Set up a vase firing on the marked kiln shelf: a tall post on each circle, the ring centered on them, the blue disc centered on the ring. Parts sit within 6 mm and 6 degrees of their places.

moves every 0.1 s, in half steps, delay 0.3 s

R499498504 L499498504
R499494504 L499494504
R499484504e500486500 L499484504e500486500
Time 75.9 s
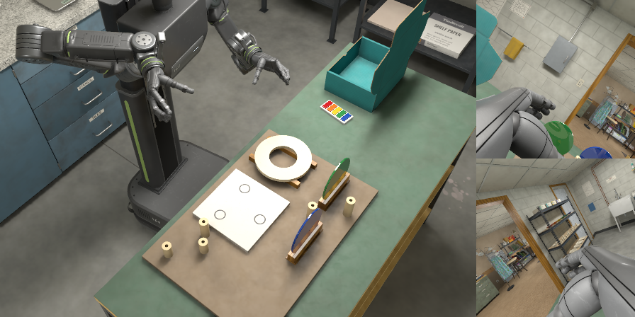C551 R459724470582527450451490413080t513490603i518589604m503590605r489590602l476588586e361716518 L520775543500517402401514503081t513510603i518411604m503411605r489410602l476412586e502831633

R499468504e500468500 L498468502e500468500
R499450504e500452500 L498450502e500452500
R499436504e500444502 L498438502e503444494
R499434504e500444502 L501436504e503442492
R498436502e500444502 L501436504e503444494
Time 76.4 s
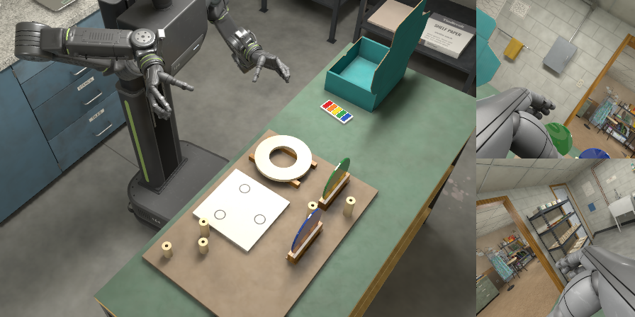C551 R459720470582527450451490413080t513490603i518589604m503590605r489590602l476588586e361712518 L520770543500518402401513503081t513510603i518411604m503411605r489410602l476412586e502826633

R500442502e500446500 L501442504e502446498
R499446504e500448500 L498446502e500448500
R499448504e500448498 L498450502e498450502
R499446504e500448500 L498448502e500448500
R499446504e500448500 L499448504e500448502
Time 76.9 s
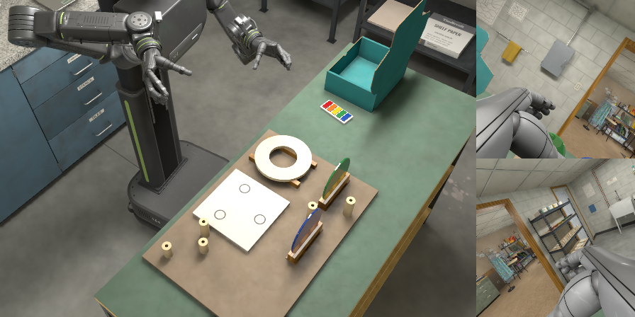C551 R459707470582527450451490413080t513490603i518589604m503590605r489590602l476588586e361700518 L520757543500518402401513503081t513510603i518411604m503411605r489410602l476412586e503814632

R499448504e500448500 L499448504e500448502
R499452504e500448498 L499452504e497450506
R499462504e499452496 L499462504e494454513
R499476504 L499476504e493470511
hold
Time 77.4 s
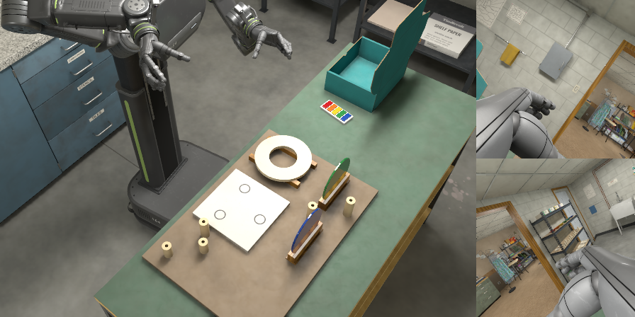C551 R459696470582527450451490413080t513490603i518589604m503590605r489590602l476588586e361689518 L520747543500518402401513503081t513510603i518411604m503411605r489410602l476412586e503803632

hold
L500498502
hold
hold
hold
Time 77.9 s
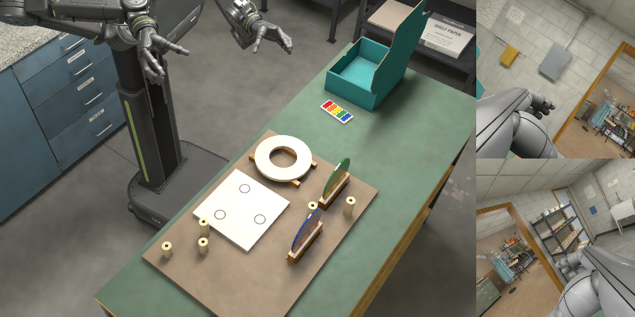C551 R459693470582527450451490413080t513490603i518589604m503590605r489590602l476588586e361685518 L520744543500518402401513503081t513510603i518411604m503411605r489410602l476412586e502800633

B501496499
B503489497
B506479496
B509470494
B511461492
B513454490
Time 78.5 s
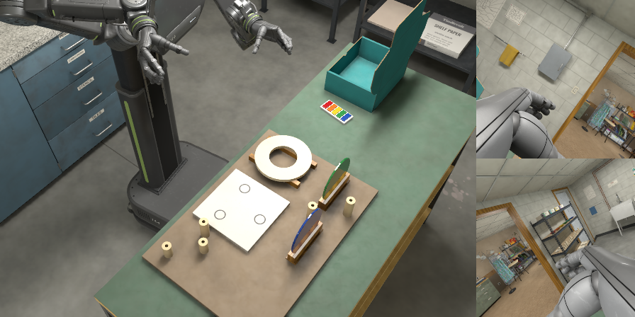C551 R458693469582527450450490414080t513490603i518589604m503590605r489590602l476588586e359685514 L520744541499517401401513503081t513510603i518411604m503411605r489410602l476412586e501800629

B514448488
B515443487
B516439486
B517437486
B518436486
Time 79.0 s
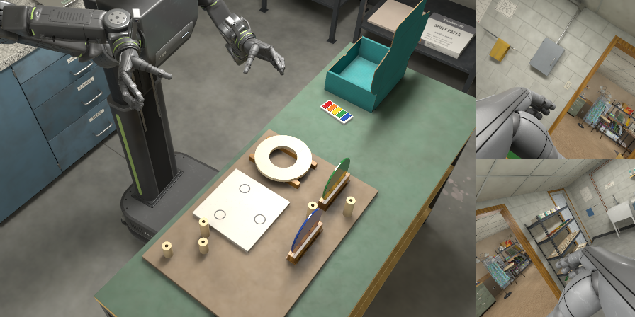C551 R447693444580527447448490415080t513490603i518589604m503590605r489590602l476588586e349685492 L511744514496518402401513507081t513510603i518411604m503411605r489410602l476412586e495800602

B518436486
B517437486
B516440487
B515444488
B514450489
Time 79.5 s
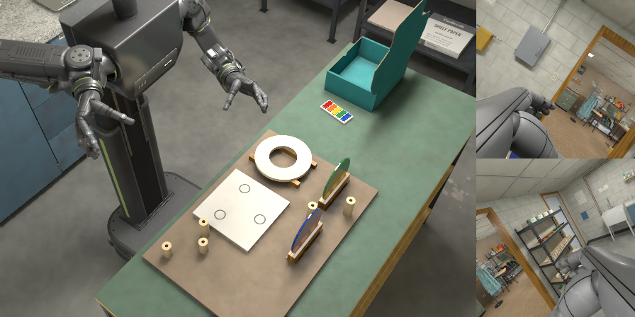C551 R429694410578527443443490418080t513490603i518589604m503590605r489590602l476588586e334685463 L496744477491518402402513512081t513510603i518411604m503411605r489410602l476412586e485800565

B512457491
B510465492
B508473494
B505481496
B503491498
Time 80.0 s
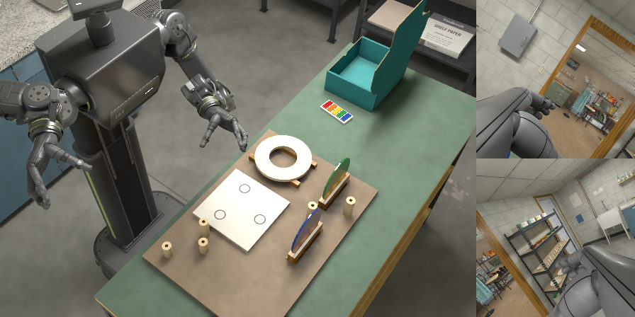C551 R414694383575527440440491420080t513490603i518589604m503590605r489590602l476588586e322685442 L483744448487518402402514515081t513510603i518411604m503411605r489410602l476412586e477800539

hold
hold
hold
hold
hold
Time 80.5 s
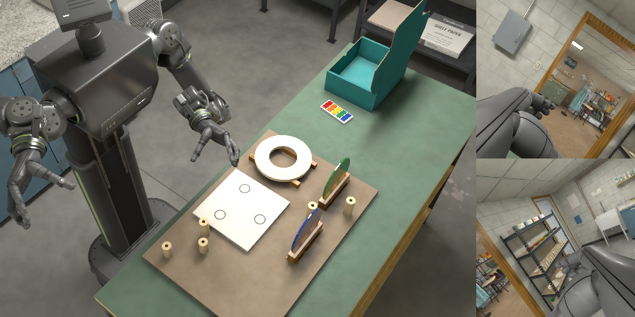C551 R410693377575527439439490421080t513490603i518589604m503590605r489590602l476588586e319684438 L480744441486518403402514516081t513510603i518411604m503411605r489410602l476412586e475800533

hold
hold
hold
hold
hold
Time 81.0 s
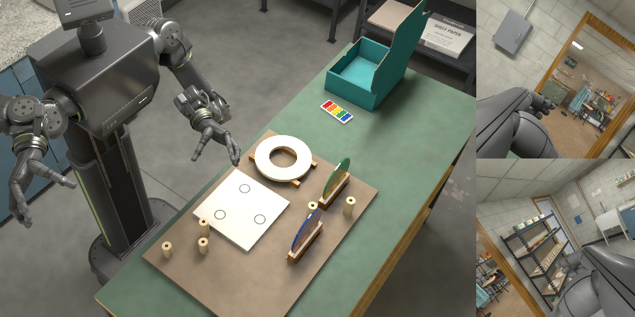C551 R410693377575527439439491421080t513490603i518589604m503590605r489590602l476588586e319685438 L480744441486518403402513517081t513510603i518411604m503411605r489410602l476412586e475800533

Li501500500r500511501l500503502
Lm501500500r500539494l501520506
Li502500500m502500500r501551474l505547495
Lr502541458l506551471
Lr502519461l504532461
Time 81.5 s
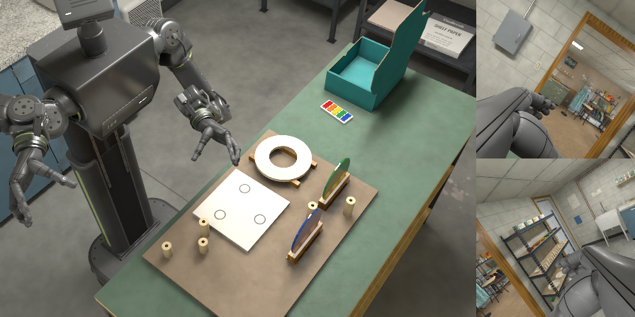C551 R410693377575527439439490421080t513490603i518589604m503590605r489590602l476588586e319685438 L481744441486518403402513517081t513510603i518411604m503411605r489417603l476414587e475800533

Lr500504478l501509472
Lr501500492l500500487
Lr500500498
Lr500500499l500499497
Ri501500500r500489501l500497502
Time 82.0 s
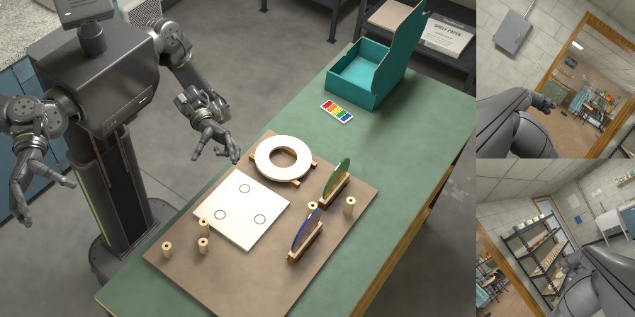C551 R410693377575527439439490421080t513490603i518589604m503590605r489590602l476588586e319685438 L481744441486518403402513516081t513511603i520411604m505411605r491466557l482468554e475800533

Rm501500500r500467495l501480506
Ri502500500m502500500r501449473l505453495
Rr502457459l506449471 Ll501500500
Rr502479460l504468461
Rr501495481l501491472
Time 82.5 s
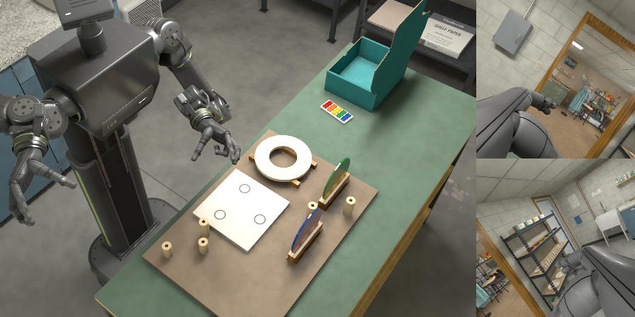C551 R410693377575527439439490421080t513490603i519589604m504590605r489566601l477575591e319685438 L481744441486518403402513516081t513511603i520411604m505411605r491466556l482467550e475800533

hold
Rr500500498
R503502504502498498500r500500497l500501496
R511516505511494494500r500500498l501500498
R525540509526486486500r500500498l501500498e499512480
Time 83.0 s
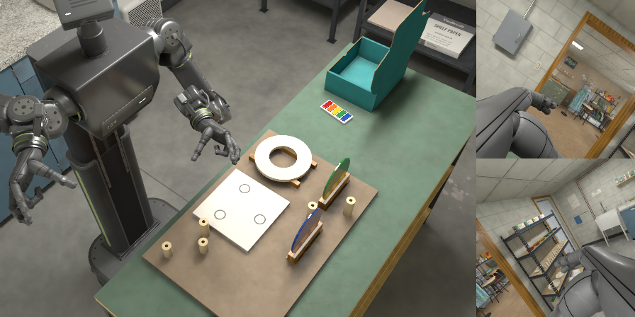C551 R410693377575527439439490421080t513489603i520589604m505590605r492533559l482532553e319685438 L481744441486518403402513516081t513511603i520411604m505411605r491466556l482467550e475800533

R545568516547478476500l500500499e502518467
R565594532570468463500e502530453
R584610554590462450500e504542437
R599612578613458437500e506556427
R609602605635458426500e511568418
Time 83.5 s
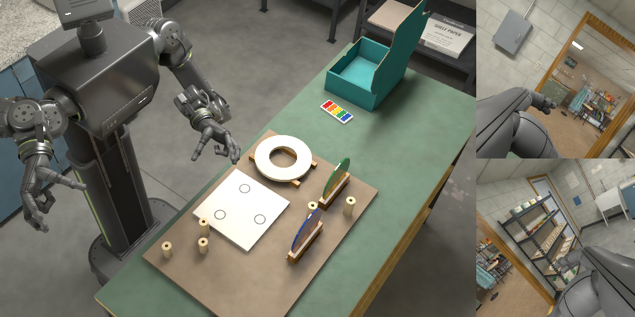C551 R417704380584530455449517416080t513489603i520589604m505590605r492534555l482533550e319688433 L480744441486518403402513516081t513511603i520411604m505411605r491466556l482467550e475800533

R611576627658462415500e517584411
R607538635678470410500e522598408
R595500627696480410500e530612407
R581468596715492413500e537628410
R569454551728504422500e550636417
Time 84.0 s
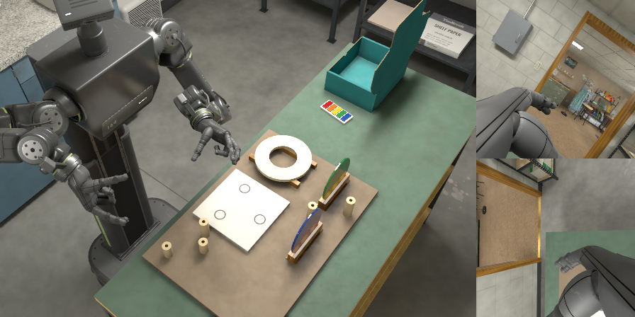C551 R440722402600497498502596472080t513489603i520589604m505590605r492534555l482533550e322702416 L480744441486518403402513516081t513511603i520411604m505411605r491466556l482467550e475800533

R559464500737514433500e557648428
R551498457741520448500e565654441
R549550429742528468500e569658457
R547606431736532487500
R546658454727532507500
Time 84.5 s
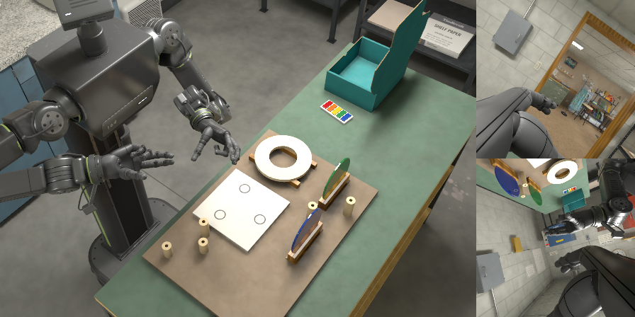C551 R454716410586475456548509587080t513489603i520589604m505590605r492534555l482533550e332729399 L481744441486518403402513516081t513511603i520411604m505411605r491466556l482467550e475800533

R540696495711532523500e571636503
R530710541692528537500e570626513
R515704583670524550500e567614521
R501680613644516556500e562596526
R488648627620508557500e554580529
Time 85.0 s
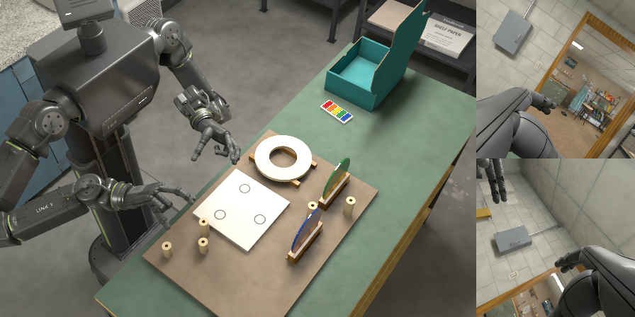C551 R463750402571562466564424496080t513489603i520589604m505590605r492534555l482533550e347759397 L481744441486518403402513516081t513511603i520411604m505411605r491466556l482467550e475799533

R480614624596502554500e546566526
R476580608573500547500e539550523
R479554583551498536500e531536518
R485530554531498522500
R491512527516498512500
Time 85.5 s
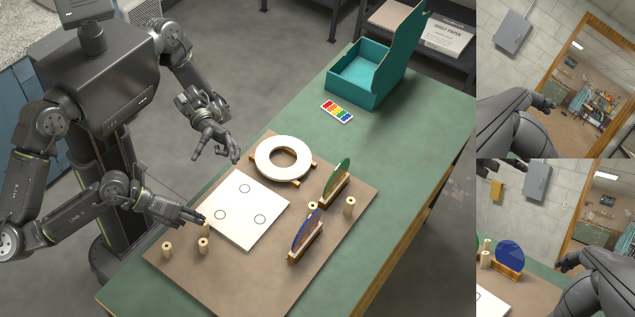C551 R460783428539587532581484444080t513489603i520589604m505590605r492534555l482533550e357776403 L480744441486518403402513516081t513511603i520411604m505411605r491466556l482467550e475800533

hold
hold
R500500502
hold
Rt500503501i500495501m500497500
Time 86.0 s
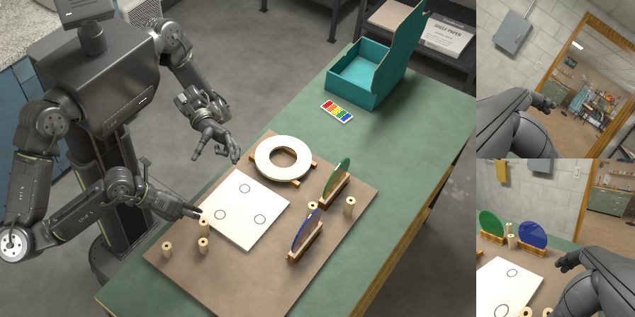C551 R458786435529585544583501444080t513489603i520589604m505590605r492534555l482533550e360779404 L481744441486518403402513516081t513511603i520411604m505411605r491466556l482467550e475800533

R500506502t500508501i500489501m500492500
R504516503t500512501i500486501m500488500
R508536503t500512500i500495500m500488500
R513554504t500504500i500496500m500495500
R519576504t500501500i500501500
R521588503498500498500t500507500i500495500m500496500
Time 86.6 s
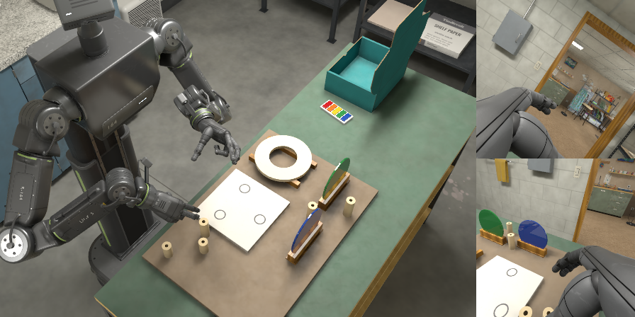C551 R459789435529585544583500444063t513501605i520576606m505578605r492534555l482533550e360780405 L481744441486518403402513516081t513511603i520411604m505411605r491466556l482467550e475800533

R521588503t500503500i500499500m500498500
R519578506t500506500i500497500m500497500
R515558504t500498500i500501500m501500500
R509538505m500501500
R504518501m500501500
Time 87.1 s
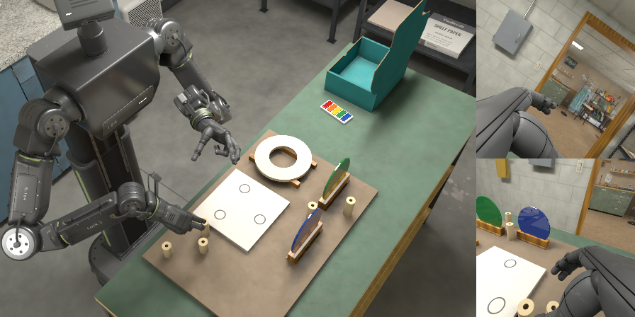C551 R463806435530585544583499444055t513506605i520574606m505574605r492534555l482533550e358786411 L481744441486518403402513516081t513511603i520411604m505411605r491466556l482467550e475800533

hold
hold
hold
hold
hold
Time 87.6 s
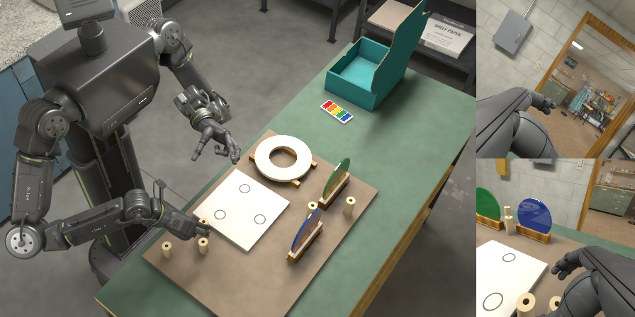C551 R464811435530585543583499444057t513505605i520574606m505574605r492534555l482533550e359788413 L481744441486518403402513516081t513511603i520411604m505411605r491466556l482467550e475800533

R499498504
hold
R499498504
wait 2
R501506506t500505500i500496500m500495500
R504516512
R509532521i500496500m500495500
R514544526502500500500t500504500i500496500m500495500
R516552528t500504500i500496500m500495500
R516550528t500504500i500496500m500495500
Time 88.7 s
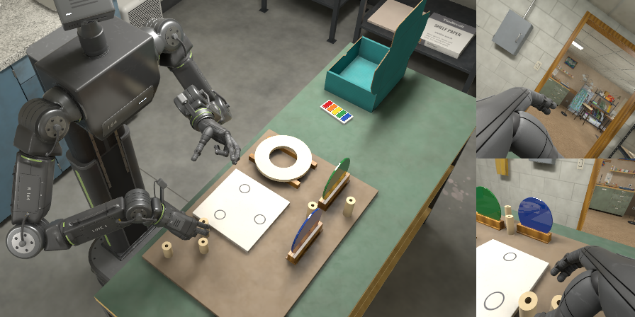C551 R465814437530585544583499444049t513509605i520571606m505570605r492534555l482533550e359789415 L481744441486518403402513516081t513511603i520411604m505411605r491466556l482467550e475800533

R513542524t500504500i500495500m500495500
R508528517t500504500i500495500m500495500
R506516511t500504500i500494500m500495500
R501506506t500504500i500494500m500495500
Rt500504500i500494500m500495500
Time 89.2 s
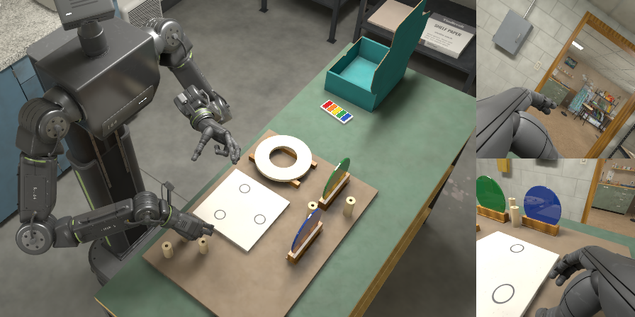C551 R468823442530584544583500444036t513514605i520564606m505562605r492534555l482533550e361794421 L481744441486518403402513516081t513511603i520411604m505411605r491466556l482467550e475800533

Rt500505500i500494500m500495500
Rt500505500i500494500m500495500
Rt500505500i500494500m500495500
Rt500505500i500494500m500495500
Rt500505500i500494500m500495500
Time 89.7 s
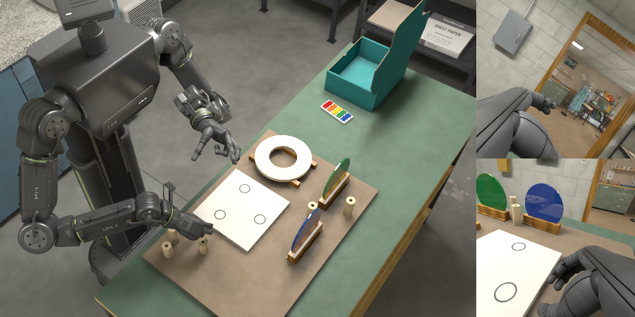C551 R468824443530585544583500444021t513521605i520555606m505554605r492534555l482533550e362795421 L481744441486518403402513516081t513511603i520411604m505411605r491466556l482467550e475800533

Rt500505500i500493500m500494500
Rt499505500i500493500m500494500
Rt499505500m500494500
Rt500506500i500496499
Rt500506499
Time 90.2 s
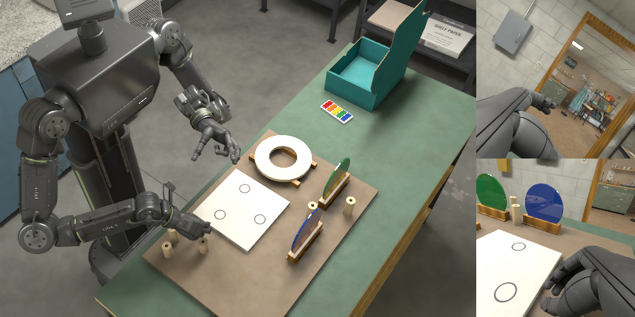C551 R468824443530585544583500444005t513528605i520545606m505546606r492534555l482533550e362795421 L481744441486518403402513516081t513511603i520411604m505411605r491466556l482467550e475800533

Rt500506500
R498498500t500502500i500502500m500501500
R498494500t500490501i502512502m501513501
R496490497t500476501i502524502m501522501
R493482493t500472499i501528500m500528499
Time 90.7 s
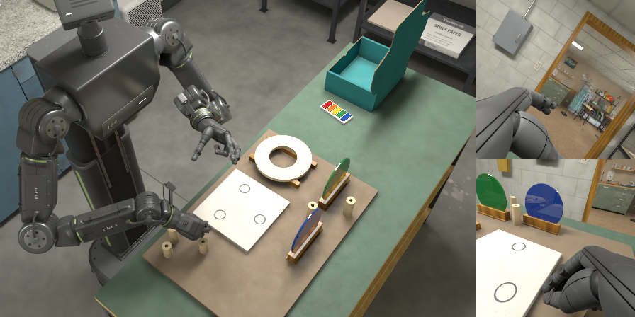C551 R468824443530585544583500444000t512534605i520542605m505543606r492534555l482533550e362795421 L481744441486518403402513516081t513511603i520411604m505411605r491466556l482467550e475800533

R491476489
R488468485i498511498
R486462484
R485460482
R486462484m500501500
